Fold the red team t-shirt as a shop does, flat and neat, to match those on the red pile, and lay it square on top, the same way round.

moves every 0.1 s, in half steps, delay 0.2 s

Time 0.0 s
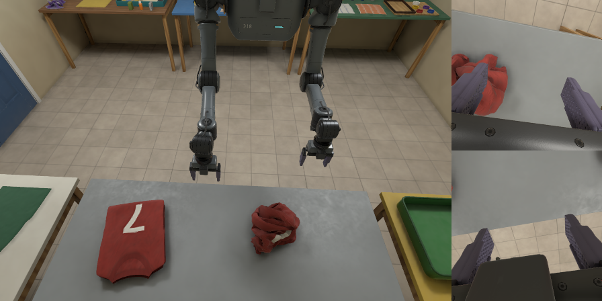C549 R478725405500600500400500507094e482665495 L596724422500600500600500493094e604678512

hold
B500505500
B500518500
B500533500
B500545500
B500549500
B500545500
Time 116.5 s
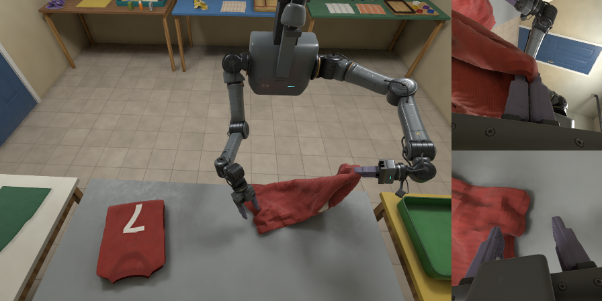C549 R528767383536581454421500439063e518740489 L626704396408531523470405507006e687665470

R500512500e499512503 L502502499
Re499508503
R500502500
hold
hold
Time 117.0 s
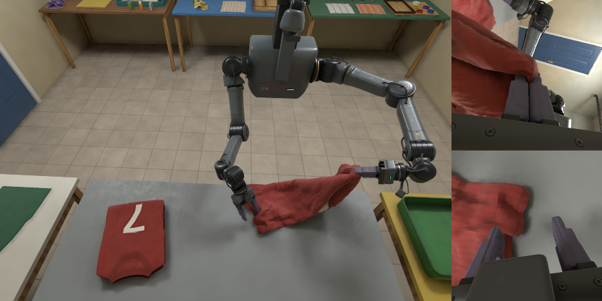C549 R528770383536581454421500439063e518742489 L627704396408531523470405507006e687666471

hold
hold
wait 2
R511510487
R526520473
R540530458
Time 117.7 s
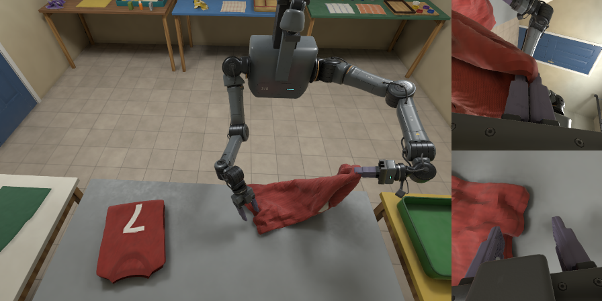C549 R529771382536581454421500438063e517742489 L627704396408531523470405508006e687666471

R546536449497500499500
R541532455
R530522468
R516512484
hold
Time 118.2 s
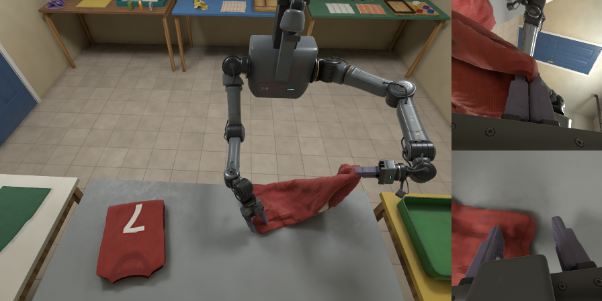C549 R539779371536581454421500438063e513736483 L627704396408531523470405508006e687666471

hold
hold
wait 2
R502502499
R502506499
R502508499
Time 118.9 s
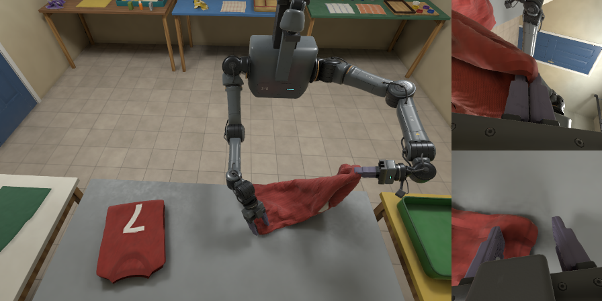C549 R540779370536581453421500438063e513736483 L627704396408531523470405508006e687666471

R502508499
R502510499
R501512497
R499512498
R500510500
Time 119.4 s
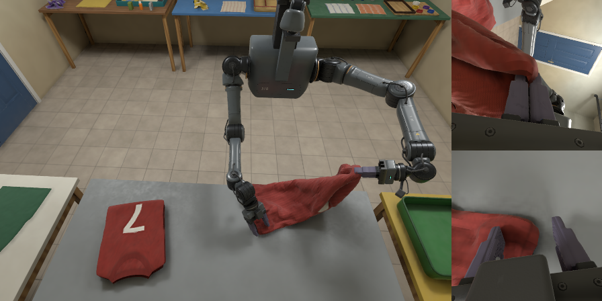C549 R540782370536581453421500438063e512736482 L627704396408531523470405508006e687666471

R502510499
R502512499
R502510499
R502510499
R502512499
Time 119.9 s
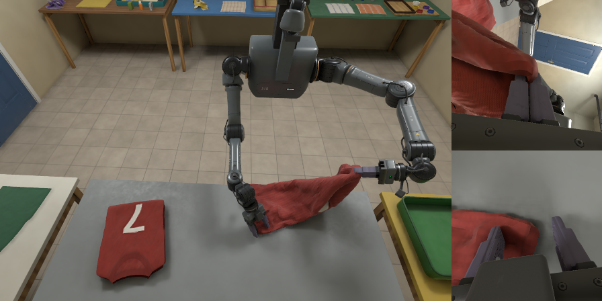C549 R540785369536581453421500438063e512736482 L627704396408531523470405508006e687666471

R502512499
R500500500
R499500503
hold
hold
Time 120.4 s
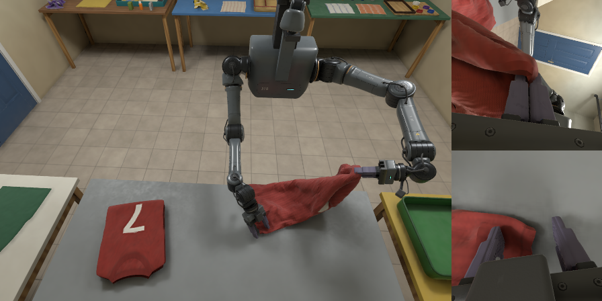C549 R541785369537580453421500438063e512735482 L627704396408531523470405508006e687666471

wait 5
R501504502
R502504499
hold
R501504502501500502494
hold
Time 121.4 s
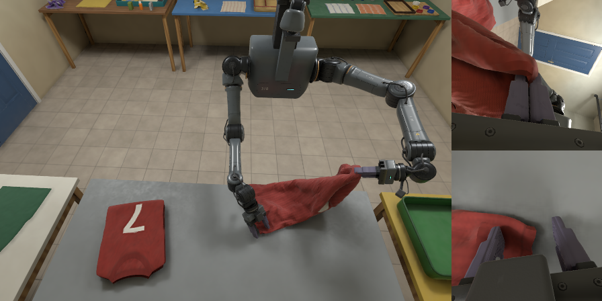C549 R541785369536581453421500438063e512735482 L627704396408531523470405508006e687666471

R502506499
hold
R500504500500500500494
hold
hold
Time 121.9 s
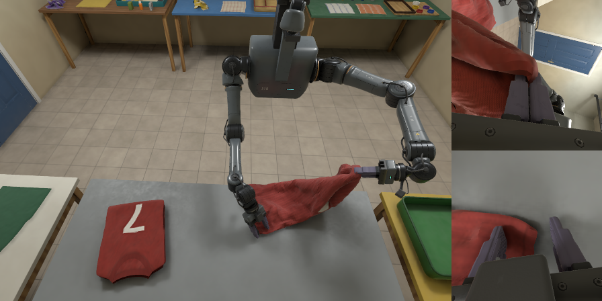C549 R541786369537581454421500438051e512735481 L627704396408531523470405508006e687666471

R500506500
R500506500501500502493
hold
R501506502498500501500
hold
R499506503500500500494
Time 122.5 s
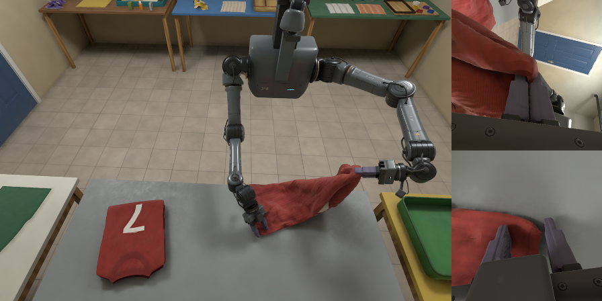C549 R541786369537581454421500438045e512735481 L627704396408531523470405508006e687666471

R500506500501500502500
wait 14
R500508500
hold
R499506503
hold
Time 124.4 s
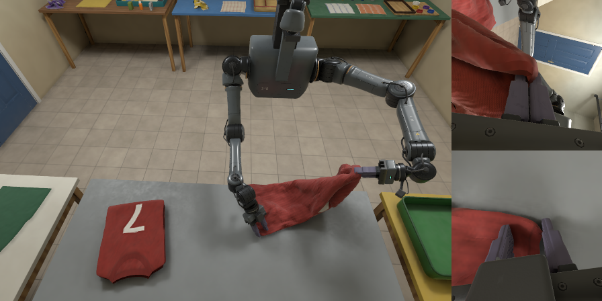C549 R541786368537581454421500438039e512734481 L627704396408531523470405508006e687666471

R499508503500500500493
hold
hold
R501508502
hold
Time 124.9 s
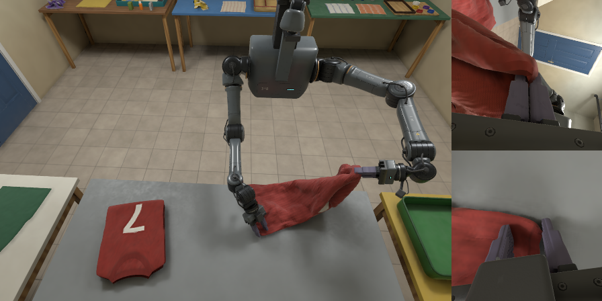C549 R541786368537581454421501438038e512734481 L627704396408531523470405508006e687666471

hold
R498508501499500503493
hold
hold
hold
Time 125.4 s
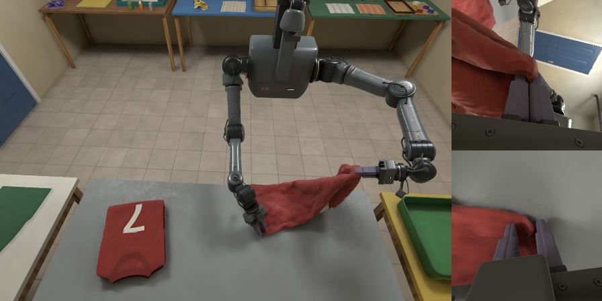C549 R541786368537581454422500438025e512734481 L627704396408531523470405508006e687666471

R499508503500502500493
hold
R498508501501500502500
hold
R499508503501500502494
hold
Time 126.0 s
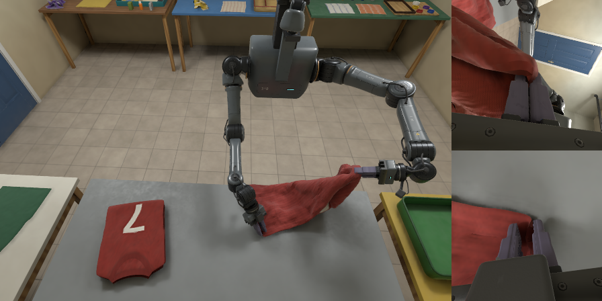C549 R541786368537581454421500438019e512734481 L627704396408531523470405508006e687666471

hold
hold
R499508503500500500495
hold
hold
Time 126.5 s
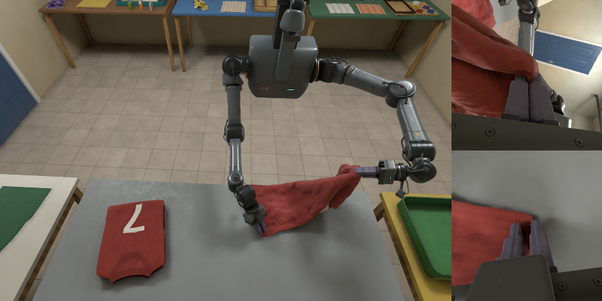C549 R541786368536581454421500438007e512735481 L627704396408531523470405508006e687666471

hold
R498508501501500502495
hold
hold
hold
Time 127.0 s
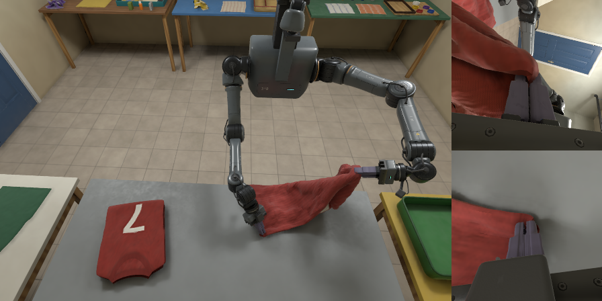C549 R541786368536581454421500438002e512734481 L627704396408531523470405508006e687666471

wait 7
Re479492492
Re464486486
Re466482485
R501508502e467480484
Re469478483
Re472478484
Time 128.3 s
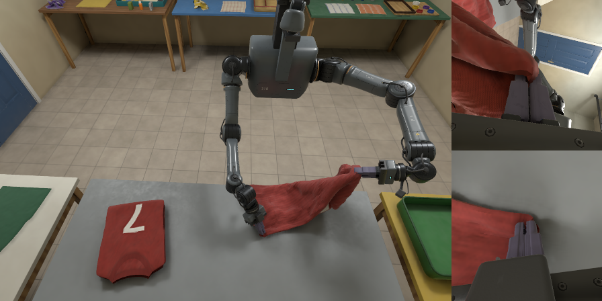C549 R541786368536581453421500438002e504731478 L627704396408531523470405508006e687666471

Re475476485
Re476476487
Re478476487
R499508503e480474486
Re483474487
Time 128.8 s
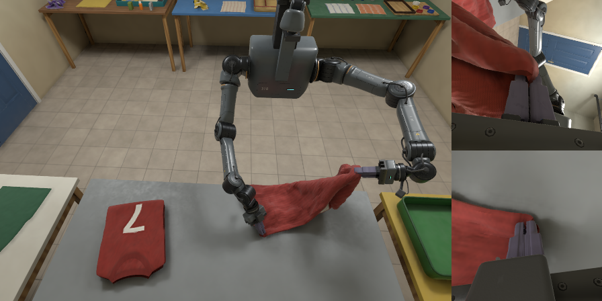C549 R541785368536581453421499438002e497725474 L627704396408531523470405508006e687666471

Re485474486
Re486474488
Re488474488
Re488474488
Re490474487
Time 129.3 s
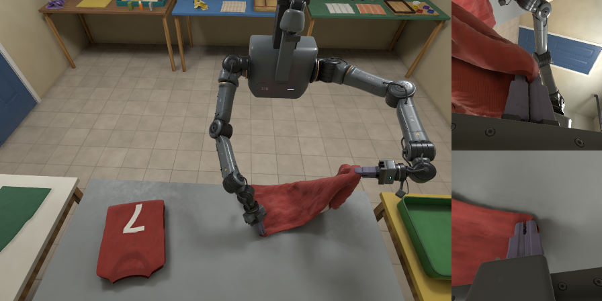C549 R541786368536581453421500438002e492718471 L627704396408531523470405508006e687666471

Re491474489
R498500504500502500500e487480494 L501496502
R494486506499502498500e476490503 L503492501500498500500
R491464508496502498500 L503488501500496500500
R487444510495504496500 L504482500500496500500
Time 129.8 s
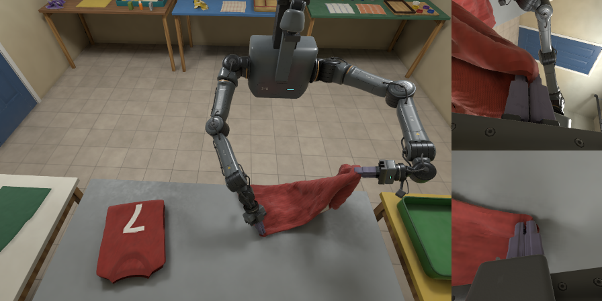C549 R541785369536581453421500439002e488712469 L627703396408531523470405508006e687666471

R485432509494504494500 L503478498500496500500
R483432510494504494500 L503478498500496500500
R481432511492506495500 L504478500500494500500
R479434512491506493500 L504478500501494502500
R477434512491506493500 L503478501501494502500
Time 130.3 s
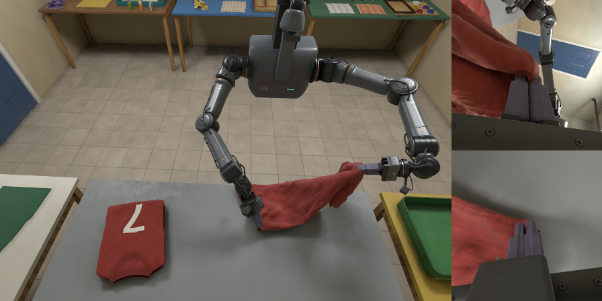C549 R537769372537576447418500442002e473711474 L628698396407531519470405506006e690663474

R473434509491508496500e456486519 L502478499501494502500
R473436509491508496500e457484521 L502478499499494503500
R471436510491506493500 L503478501499494503500
R471436510491506493500 L503478501500494500500
R472436512490506494500 L502478499500494500500
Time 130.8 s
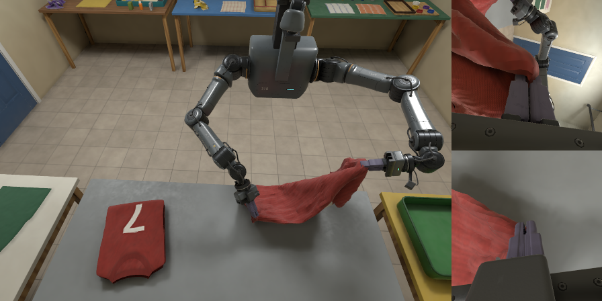C549 R529750375537569438415499448002e461707480 L628692396405529514471404504006e693663477

R472436512490506494500 L502478499501494502500
R469436511492508495500 L503478501499496503500
R470436513492508495500 L503476501499496503500
R472434512490506494500 L502474499501494502500
R474436511490506494500e472478519 L502474499501494502500
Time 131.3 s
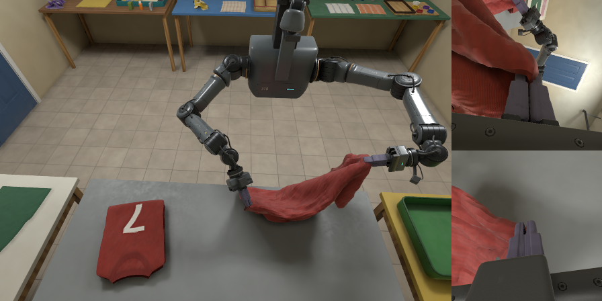C549 R521732378536562430411499454002e452704487 L629685396404528509473404503006e695662480

R475436513492506495500 L502474499501494502500
R478434513492506495500 L500474500501494502500
R480432514490506494500 L500472500499494503500
R480434514488508495500 L503470501499494503500
R480432514489506497500 L503468501499492503500
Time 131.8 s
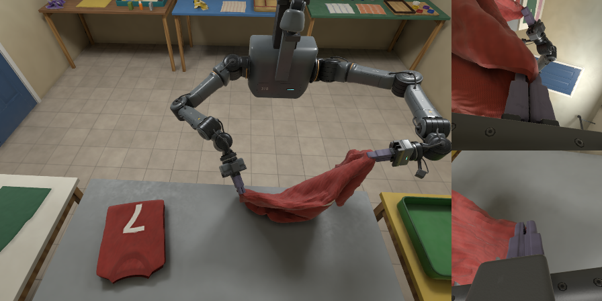C549 R514714382534554423409500459002e445699492 L629678396403526504474403501006e697661483

R480432514491506496500 L500468500499492503500
R480432514491506496500 L500468500499492503500
R483432515489506497500 L501466502499494503500
R484434516489506497500 L503464501499494503500
R481432516491506496500 L503464501500492504500
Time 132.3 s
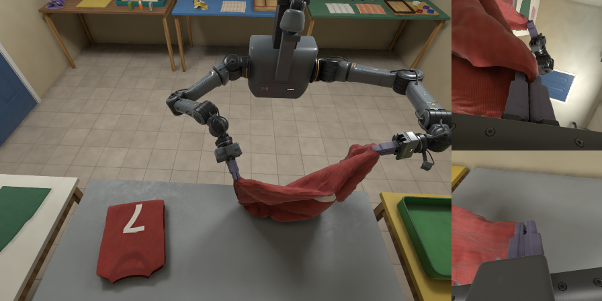C549 R509695386531544416406499465002e441694496 L629669396403523496477403500006e700660486

R481430516491506496500e487472510 L501464502500492504500
R482432517489506497500 L501464502499494503500
R485432518489506497500 L500460500499494503500
R487432517491506496500 L500462500500492504500
R485430518491506496500 L501460502499492503500
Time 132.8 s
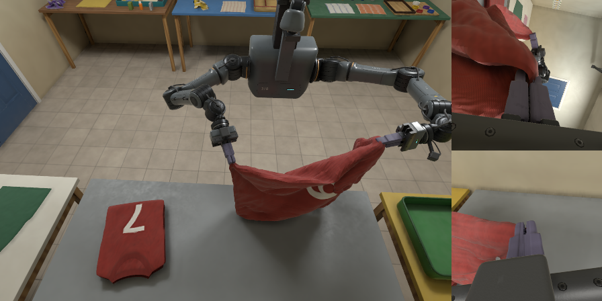C549 R504676391528535410405499470002e438688499 L630659396403520490480402499006e702660489

R485430518489506497500 L501460502499494503500
R485430518489506497500 L501456502499494503500
R488432519491506496500 L503458501500492504500
R489430521491506496500 L502458503500492504500
R489430521489506497500 L501456502499492503500
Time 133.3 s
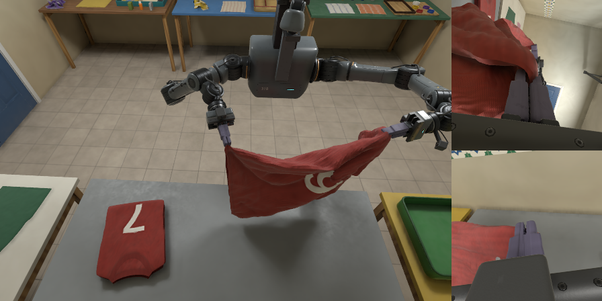C549 R500656397523525406403499476002e437682499 L630648397403517483483401498006e703658491

R489430521489506497500 L501454502499494503500
R491438517492504498500e499470498 L501460502499494503500
R494452513493504500500 L501470502
R495472508 L499480503501498502500
R499488503 L500490500501498502500
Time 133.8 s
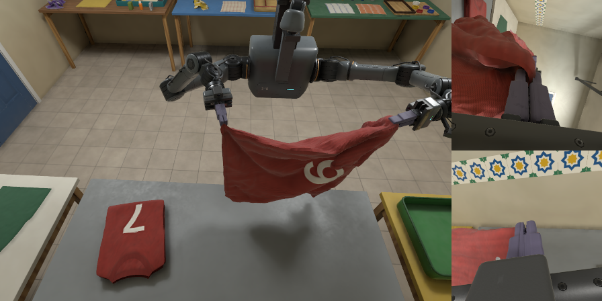C549 R498638402519516403402500480002e437675499 L630636397404514477486401497006e703656492

R500496500499500498500
hold
hold
hold
hold
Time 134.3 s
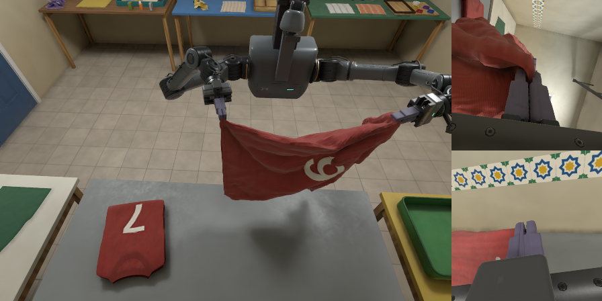C549 R497635403519514403402500481002e437675498 L630635397404514476487401496006e703656492

hold
hold
hold
hold
hold
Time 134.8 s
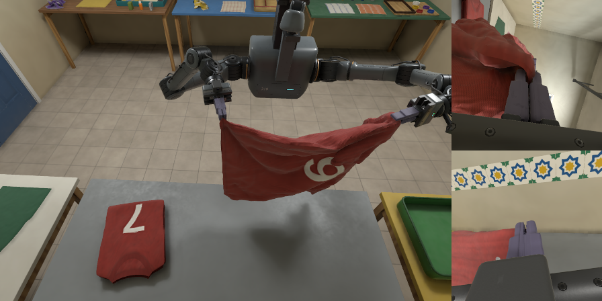C549 R497635403519514403402500481002e437675498 L630635397404514476487401496006e703656492

hold
R500500500
hold
hold
hold
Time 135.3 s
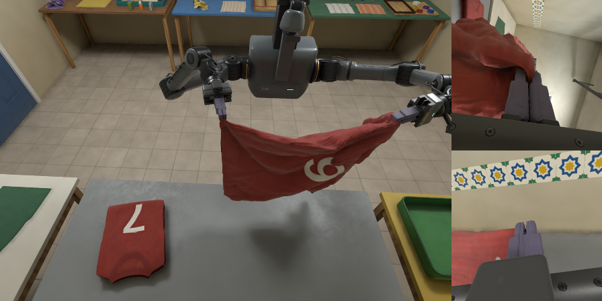C549 R497635403519514403402500481002e437675498 L630635397404514476487401496006e703656492

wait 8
R496500500
R491500501
R489500502
R488500500
R488500500
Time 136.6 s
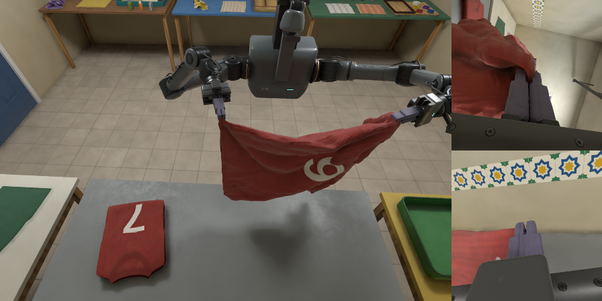C549 R496635403519514403402500481002e437675499 L630635397404514476487401496006e703656492

R488500500
R488500500
R489498502
R489498502
R488498500
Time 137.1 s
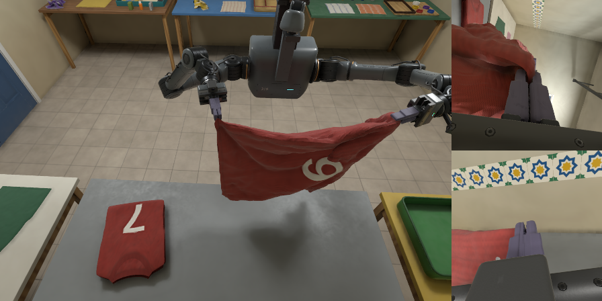C549 R493635403519514403402500481002e435676502 L630635397404514476487401496006e703656492

R488500500
R489500502
R489500502
R488500500
R488500500
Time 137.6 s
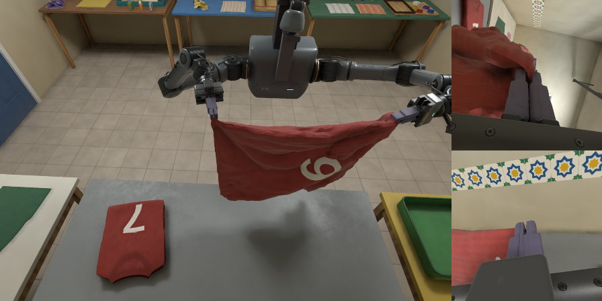C549 R490635403519514403402500481002e434676504 L630635397404514476487401496006e703656492

R488500500
R488500500
R488498500
R489498502
R489498502
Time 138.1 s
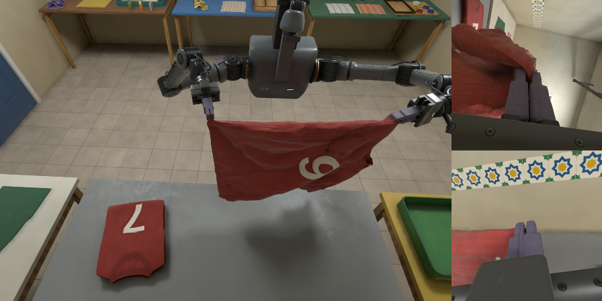C549 R487635403519514403402500481002e433676506 L630635397404514476487401496006e703656492

R488500500 L500500500
R487500501
R487500501
R488500500
R488500500
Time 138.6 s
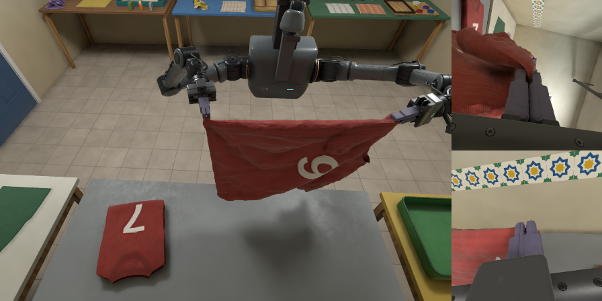C549 R483635404519514403402500481002e432677508 L630635397404514476487401496006e703656492

R488500500
R489500502
R489498502
R488498500
hold
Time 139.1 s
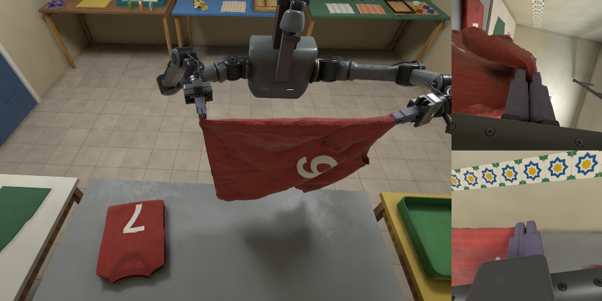C549 R480635404519514403402500481002e431677510 L630635397404514476487401496006e703656492

hold
hold
R498500501
hold
hold
hold
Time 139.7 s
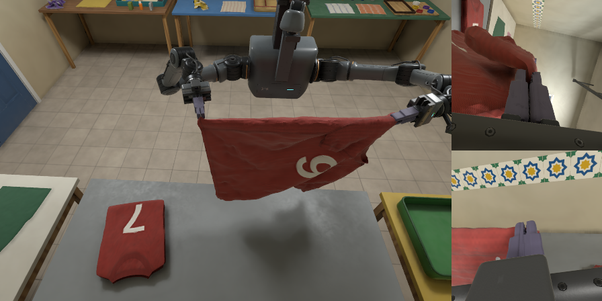C549 R479635404519514403402500481002e431677510 L630635397404514476487401496006e703656492

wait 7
R502500520500494500500 L502500520500502500500
R505500544500488500500 L507500543
R509502569500480500500 L511502566500504500500e529512548
R511502584500472500500 L513502581500508500500
R512502586500470500500 L512502583500508500500
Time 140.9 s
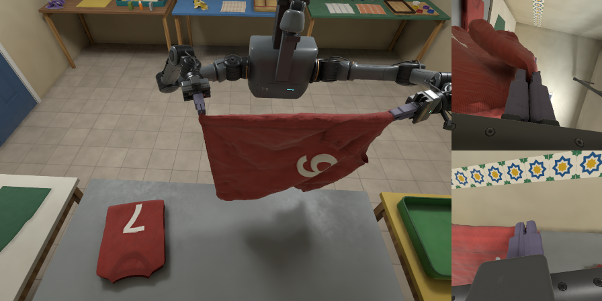C549 R481635413527514405404500472002e428677519 L631635406404514477486401497006e707658498

R511502582500468500500 L512504579500508500500
R513502576500468500500 L511504570500508500500
R511504570501468502500e508446623 L510504564500508500500
R510506559500468500500 L509506555502508499500
R509504550498468501500 L508506544502508499500
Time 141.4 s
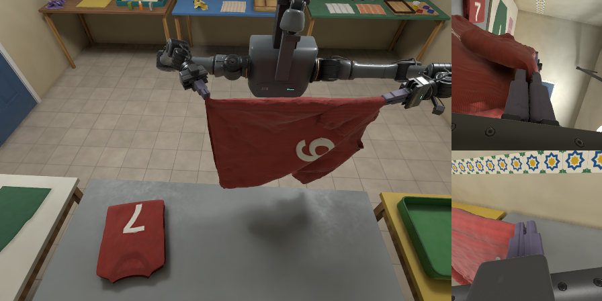C549 R484636434553515416416500446002e426666553 L634636426402514484486401498006e713665512

R506506538498470501500 L505506532500508500500
R503510528500474500500 L503510524500508500500
R501522518503480501500 L503522517499506498500
R501536513502486503500 L503536512499504498500
R501552509502490503500 L501552509502504499500
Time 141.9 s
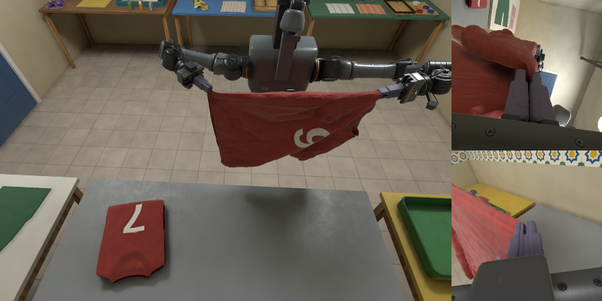C549 R486639444572515432432500427002e427664562 L636639435402515490485401499006e715669517

R499564510502490503500 L501564509501506497500
R501574509504490502500 L502574508501506497500
R499580505504490502500 L503580505501504497500
R499582505502490503500 L500582504499506498500
R499580505502492503500 L500578504
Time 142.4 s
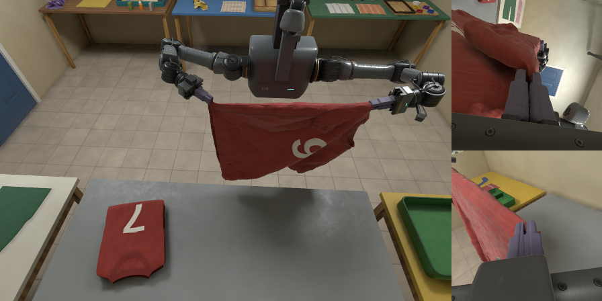C549 R486658446578518440439500421002e429663567 L636658437401516495484401499006e716673521

R499576503503494505500 L501574502501502497500
R500574500503496505500 L502572499
R500574496503498505500 L501576495501500497500
R499578494503500505500 L500578493501498497500
R499580491506502506500 L501578490501496497500
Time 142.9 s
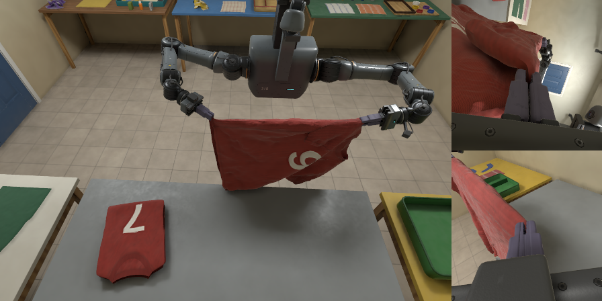C549 R486679446580523445443500418002e429662566 L636679437402518497482402500006e717676524

R498578489506502506500 L500578488
R496570486503502505500 L500572484501496497500
R497562483503504505500 L500560484
R499546482503504505500 L501546483499496498500
R498532480503504505500 L499532479499494498500
